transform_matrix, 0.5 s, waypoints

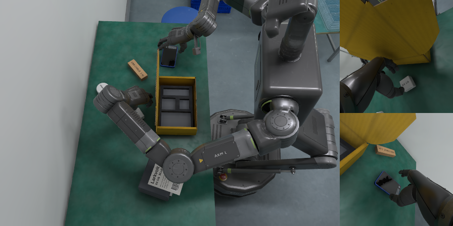R 420 -189 838, -3 -19 -98, 100 0 -3, 79, tips 18 31 125, 23 124 115, 4 125 121, -9 40 66, -21 39 60. L 526 119 846, 8 -11 -99, 74 67 -1, 50, tips 15 -14 124, 24 -79 125, 6 -79 125, -10 -40 66, -22 -39 60. Base. Camera 368 593 1818, 4 -43 -90, -99 -14 3
right matrix: -0.007 1.000 -0.029 0.420 0.982 0.001 -0.190 -0.189 -0.190 -0.030 -0.981 0.838; gripper: 0.079; thumb: 0.018 0.031 0.125; index: 0.023 0.124 0.115; middle: 0.004 0.125 0.121; ring: -0.009 0.040 0.066; little: -0.021 0.039 0.060
left matrix: -0.662 0.744 0.084 0.526 0.736 0.668 -0.109 0.119 -0.137 -0.010 -0.991 0.846; gripper: 0.050; thumb: 0.015 -0.014 0.124; index: 0.024 -0.079 0.125; middle: 0.006 -0.079 0.125; ring: -0.010 -0.040 0.066; little: -0.022 -0.039 0.060
base: 0.000 0.000 0.000

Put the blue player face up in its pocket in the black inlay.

right matrix: 0.000 0.999 -0.033 0.421 0.980 -0.007 -0.197 -0.189 -0.197 -0.032 -0.980 0.794; thumb: 0.018 0.031 0.124; index: 0.024 0.126 0.114; ring: -0.009 0.040 0.067
left matrix: -0.662 0.744 0.084 0.527 0.736 0.668 -0.109 0.119 -0.137 -0.010 -0.991 0.845; thumb: 0.014 -0.014 0.124; middle: 0.006 -0.080 0.125; ring: -0.010 -0.041 0.066; little: -0.021 -0.039 0.060
